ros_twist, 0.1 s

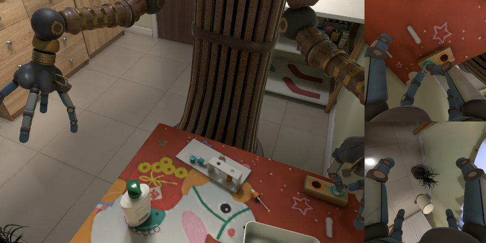R 707 -299 200, 50 -5 -87, 54 -76 35, 195, tips 0 -110 179, 110 0 179, 0 109 179, -110 0 179. L 387 561 87, 1 0 -100, 36 -93 0, 11, tips 0 15 179, 116 0 177, 0 -15 179, -116 0 177. Base. Camera 1004 375 762, -63 -36 -69, -50 87 0

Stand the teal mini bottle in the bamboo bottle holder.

right_twist: {linear: {x: 0.000, y: 0.000, z: 0.000}, angular: {x: 0.00, y: 0.00, z: 0.00}}
right_gripper: {position: 0.195}
right_thumb: {thumb_x: 0.000, thumb_y: 0.000, thumb_z: 0.000}
right_index: {index_x: 0.000, index_y: 0.000, index_z: 0.000}
right_middle: {middle_x: 0.000, middle_y: 0.000, middle_z: 0.000}
right_ring: {ring_x: 0.000, ring_y: 0.000, ring_z: 0.000}
left_twist: {linear: {x: 0.007, y: 0.005, z: -0.007}, angular: {x: 0.00, y: 0.00, z: 0.00}}
left_gripper: {position: 0.000}
left_thumb: {thumb_x: 0.000, thumb_y: 0.000, thumb_z: 0.000}
left_index: {index_x: 0.000, index_y: 0.000, index_z: 0.000}
left_middle: {middle_x: 0.000, middle_y: 0.000, middle_z: 0.000}
left_ring: {ring_x: 0.000, ring_y: 0.000, ring_z: 0.000}
cmd_vel: {linear: {x: 0.000, y: 0.000}, angular: {z: 0.00}}
